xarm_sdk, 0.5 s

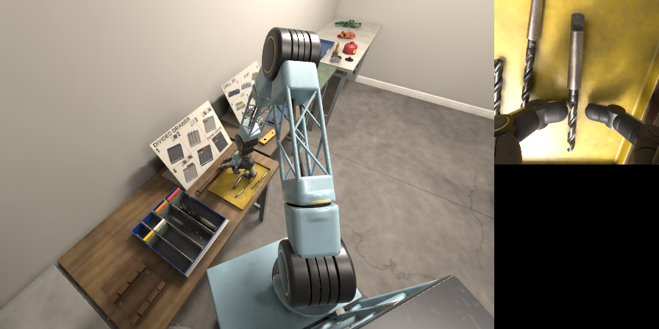R 657 -43 15, 7 7 -99, 74 66 10, 20, tips 0 -23 158, 30 124 157, 0 21 160, -30 124 157. Camera 12 176 942, 59 -23 -78, -36 -93 0
arm.set_servo_cartesian([657.5, -43.1, 15.0, 174.3, -0.5, 131.9])
arm.set_gripper_position(114)
arm.move_thumb(0.0, -22.9, 157.8)
arm.move_index(30.3, 124.3, 157.2)
arm.move_middle(0.0, 20.9, 160.2)
arm.move_ring(-30.3, 124.4, 157.0)

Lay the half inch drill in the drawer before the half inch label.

arm.set_servo_cartesian([656.9, -42.8, 8.6, 174.2, -0.4, 131.9])
arm.set_gripper_position(119)
arm.move_thumb(0.0, -23.1, 158.1)
arm.move_index(30.3, 124.8, 156.5)
arm.move_middle(0.0, 21.1, 160.3)
arm.move_ring(-30.3, 124.5, 157.8)
